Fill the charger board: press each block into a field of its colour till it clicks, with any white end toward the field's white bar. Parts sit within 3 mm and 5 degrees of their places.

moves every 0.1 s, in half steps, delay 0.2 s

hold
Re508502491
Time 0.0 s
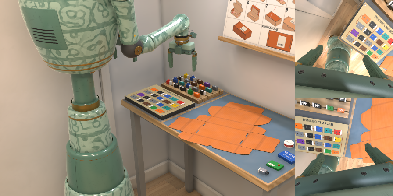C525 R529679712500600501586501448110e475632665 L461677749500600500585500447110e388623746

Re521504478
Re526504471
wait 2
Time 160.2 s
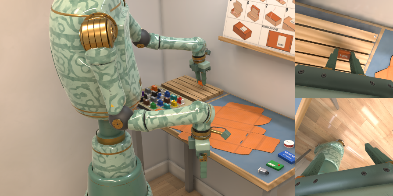C525 R536715563501600501499501400110e466670581 L557719756508600505560500420031e481649749

L435488436
L432498432
L432502432
L430504430e451512496
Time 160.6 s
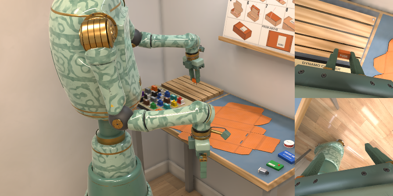C525 R536715563501600501499501400110e466670581 L546712746508599506560500420031e470650753

L432502432500502503500e454514491
L432502432
L433502433498500501500
L432502432
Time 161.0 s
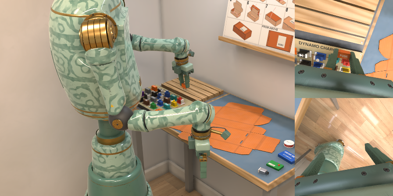C525 R536715563501600501499501400110e466670581 L532712731508600506560500420031e459652753

L432502432
L434504435
L433508433
L435524436
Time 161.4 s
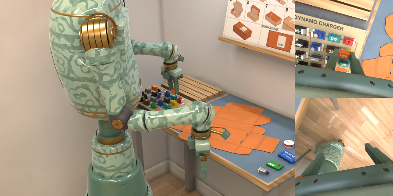C525 R536715563501600501499501400110e466670581 L515713715508600506560500420031e448654749

L439538441
L456538456
L472528471
L486516486498500501500
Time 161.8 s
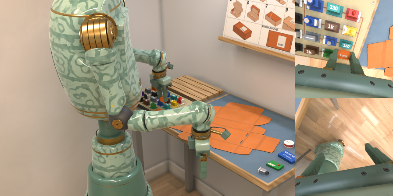C525 R536715563501600501499501400110e466670581 L503717704508600506560500420031e441657744

hold
hold
hold
L503502500
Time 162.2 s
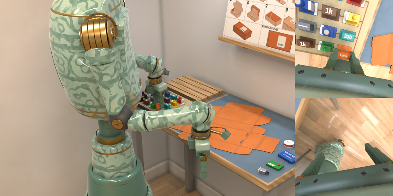C525 R536715563501600501499501400110e466670581 L500721700507600505560500420031e439658741

L503504500
L501510502
L500516500
L500520500
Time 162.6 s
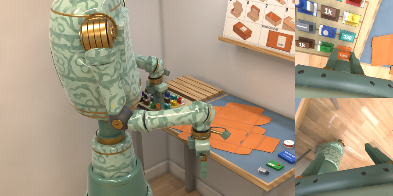C525 R536715563501600501499501400110e466670581 L500722700507600505560500420031e439658741

L500524500
L500524500
L500524500
L500512500
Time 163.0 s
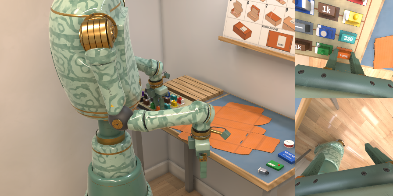C525 R535715563501600501499501400110e466670581 L500726700507600505560500420031e440658741

L500498500
L503500500500500500500
hold
hold
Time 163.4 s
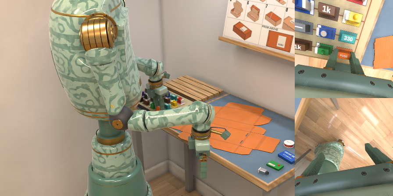C525 R536715564501600501499501400110e466670581 L500726700508600506560500420031e439659741

hold
hold
L503496500
L503494500498500501500
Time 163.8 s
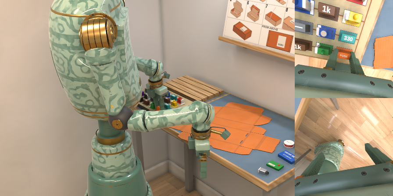C525 R535715563501600501499501400110e466670581 L500726700508600506560500420031e439659741

L503492500
hold
hold
L503492500500500500510
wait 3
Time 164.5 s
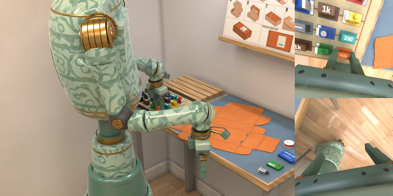C525 R536715563501600501499501400110e466670581 L500726700508600505559500420032e439658741

L498494501
L498486501
L500470500
L499454498
